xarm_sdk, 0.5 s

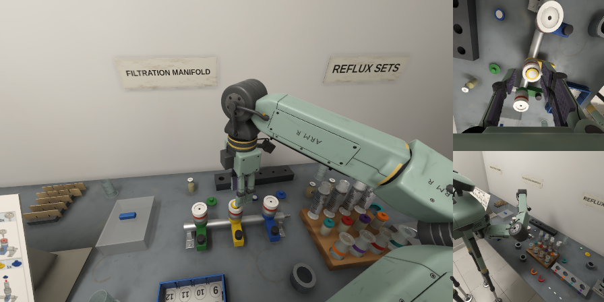R 567 -68 1005, 0 0 -100, -95 -30 0, 44. Base. Camera 244 -7 1352, 83 -7 -55, -8 -100 0
arm.set_servo_cartesian([567.0, -68.1, 1004.7, -179.9, 0.1, -72.4])
arm.set_gripper_position(312)
base.move(0.0, 0.0, 0.0)

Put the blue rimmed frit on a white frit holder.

arm.set_servo_cartesian([647.1, -127.7, 977.9, -179.9, 0.2, -72.5])
arm.set_gripper_position(322)
base.move(0.0, -0.2, 0.0)
